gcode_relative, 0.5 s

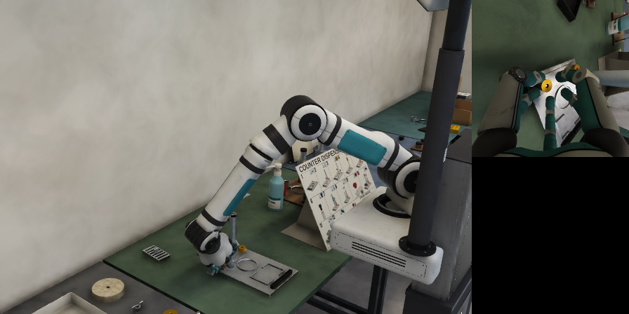R 486 271 46, 24 -67 -71, -91 -41 8, 40, tips 0 -28 146, 27 -8 147, 16 23 147, -17 22 147, -26 -9 147. Base. Camera -383 1390 943, 55 -75 -37, -80 -60 3

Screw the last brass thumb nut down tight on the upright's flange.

G91 G1 X2.7 Y-9.0 Z-0.1 A13.3 B-20.5 C-26.9 S39.4
